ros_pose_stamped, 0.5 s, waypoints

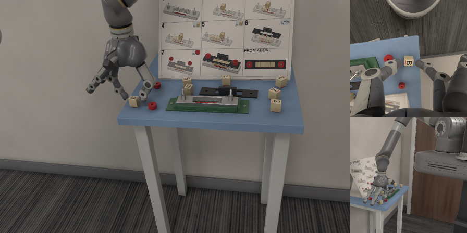R 498 -21 43, 0 4 -100, -4 100 4, 35, tips 0 -31 176, 30 125 157, 0 28 178, -30 125 157. Base. Camera -114 -489 477, 72 40 -57, 42 -90 -11
pose: {position: {x: 0.4978, y: -0.0211, z: 0.0435}, orientation: {x: 0.020, y: -1.000, z: -0.022, w: 0.002}}
gripper: {position: 0.0354}
thumb: {thumb_x: 0.0000, thumb_y: -0.0307, thumb_z: 0.1761}
index: {index_x: 0.0303, index_y: 0.1248, index_z: 0.1569}
middle: {middle_x: 0.0000, middle_y: 0.0280, middle_z: 0.1783}
ring: {ring_x: -0.0303, ring_y: 0.1248, ring_z: 0.1569}
base: {forward: 0.0000, left: 0.0000, turn_left: 0.000}

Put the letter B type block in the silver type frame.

pose: {position: {x: 0.4978, y: -0.0211, z: 0.0375}, orientation: {x: 0.021, y: -1.000, z: -0.021, w: 0.001}}
gripper: {position: 0.0336}
thumb: {thumb_x: 0.0000, thumb_y: -0.0277, thumb_z: 0.1761}
index: {index_x: 0.0303, index_y: 0.1243, index_z: 0.1567}
middle: {middle_x: 0.0000, middle_y: 0.0252, middle_z: 0.1784}
ring: {ring_x: -0.0303, ring_y: 0.1243, ring_z: 0.1567}
base: {forward: 0.0001, left: 0.0000, turn_left: 0.000}
